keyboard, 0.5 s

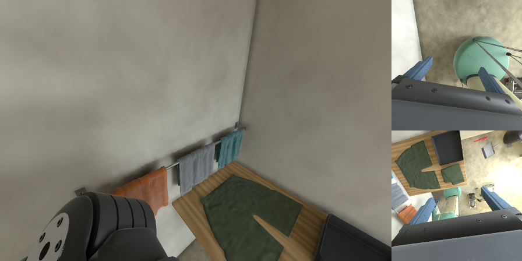R 667 -39 92, 0 100 0, 66 0 -75, 110. L -76 1001 167, 12 99 9, 48 2 -87, 110. Base. Head 49 26. Camera 1627, 0 43 90, 100 0 0

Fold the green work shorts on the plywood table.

R> r12 w1 L> r12
